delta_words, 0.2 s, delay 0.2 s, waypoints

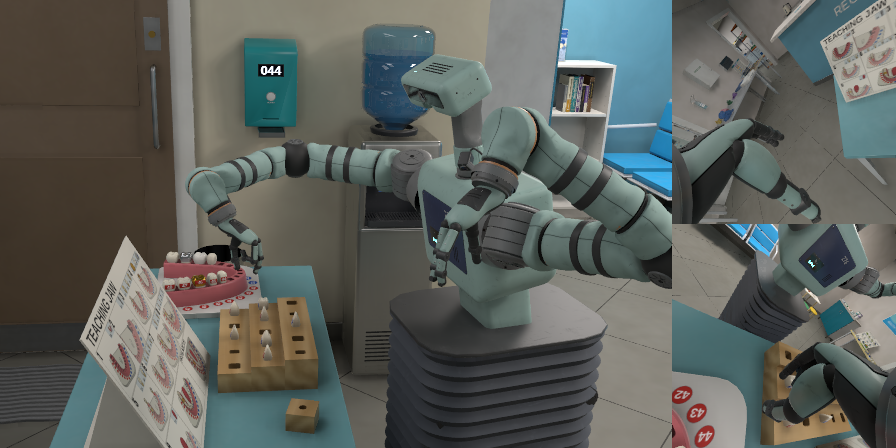R -183 618 1533, 0 100 0, 90 0 -43, 21, tips 12 16 104, 13 63 105, 5 36 62. L 180 376 955, 0 100 0, 68 0 73, 81, tips 13 10 103, 18 -89 104, 3 -90 105. Base. Camera 736, 1 32 95, 100 -3 0

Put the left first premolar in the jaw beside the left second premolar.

R right 39 down 14 near 66 ccw 29 open 1t500500500i500500500m500500499 L right 0 cw 1 B500500500
